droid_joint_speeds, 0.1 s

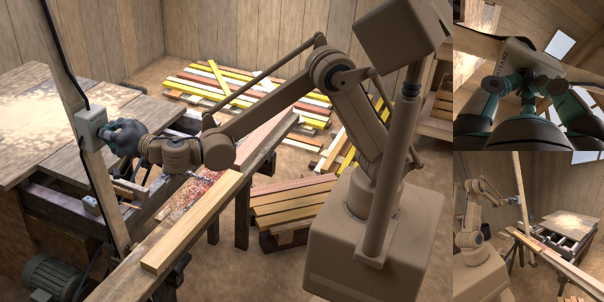R joints -44 34 122 -89 44 92, 668 409 1227, 100 0 -1, 1 -4 100, 8, tips 0 -20 119, 10 6 115, -10 6 117. Torso joints 107. Camera -118 1172 1903, 40 -71 -57, -87 -49 0

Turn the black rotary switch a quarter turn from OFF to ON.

[0.00, 0.00, 0.00, 0.00, 0.00, 0.00, 0.93, 0.000, 0.000, 0.000, 0.000, 0.000, 0.000, 0.000, 0.000, 0.000, 0.000]
